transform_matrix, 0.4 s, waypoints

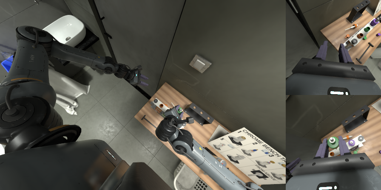R 421 -47 1200, 76 -6 -65, -31 -91 -28, 34. L 468 239 1113, 47 -57 -67, -77 -64 0, 38. Base. Camera 200 34 1814, 24 21 -95, 66 -76 0
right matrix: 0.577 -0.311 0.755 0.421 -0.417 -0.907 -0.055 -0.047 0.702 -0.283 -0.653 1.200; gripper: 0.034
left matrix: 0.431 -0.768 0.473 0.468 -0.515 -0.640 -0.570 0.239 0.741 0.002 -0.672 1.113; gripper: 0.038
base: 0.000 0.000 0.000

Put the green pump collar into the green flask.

right matrix: 0.636 -0.038 0.770 0.423 -0.036 -0.999 -0.019 -0.025 0.771 -0.016 -0.637 1.174; gripper: 0.027
left matrix: 0.431 -0.768 0.473 0.468 -0.515 -0.640 -0.570 0.239 0.741 0.002 -0.671 1.114
